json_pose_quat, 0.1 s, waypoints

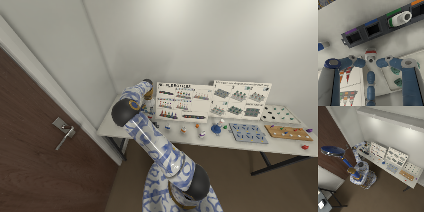R 554 101 874, -1 1 -100, 93 36 -1, 28, tips 0 -22 132, 19 11 132, -19 11 133. Base. Camera 18 135 1508, 67 -14 -73, -20 -98 0
{"arm": {"position": [0.554, 0.101, 0.874], "rotation": [0.008, -0.564, -0.826, 0.000], "gripper": 0.028, "thumb": [0.000, -0.022, 0.132], "index": [0.019, 0.011, 0.132], "middle": [-0.019, 0.011, 0.133]}, "base": [0.000, 0.000, 0.000]}

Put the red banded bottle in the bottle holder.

{"arm": {"position": [0.553, 0.100, 0.852], "rotation": [0.007, -0.535, -0.845, 0.003], "gripper": 0.027, "middle": [-0.018, 0.010, 0.132]}}
